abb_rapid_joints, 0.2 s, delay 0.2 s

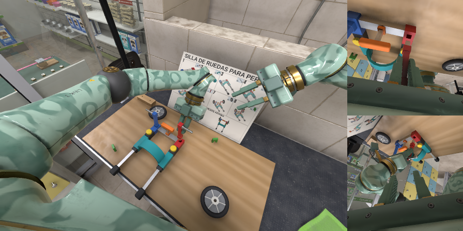R joints 96 32 -95 79 -62 75 52, 512 -39 284, -22 74 -63, -70 -57 -43, 34. L joints 80 15 -90 64 -132 132 -13, 450 122 119, -52 13 -85, -26 -97 1, 13. Torso joints 348. Base. Head 22 50. Camera 134 29 600, 59 24 -77, 38 -93 0
T_ROB_R: MoveAbsJ [95.8,32.0,-94.9,78.8,-62.3,75.1,51.5], vmax, fine, tool0;
T_ROB_R: g_MoveTo 33.8;
T_ROB_L: MoveAbsJ [79.6,14.9,-90.5,64.0,-132.2,132.3,-12.6], vmax, fine, tool0;
T_ROB_L: g_MoveTo 12.7;
Set_torso [348.3];
Set_base [0.0,0.0,0.0];
Set_head [22.1,50.2];

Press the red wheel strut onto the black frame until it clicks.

T_ROB_L: MoveAbsJ [79.3,14.7,-90.4,63.7,-132.3,131.9,-12.6], vmax, fine, tool0;
T_ROB_L: g_MoveTo 0.0;
Set_base [0.2,-0.2,0.0];
Set_head [21.9,50.2];
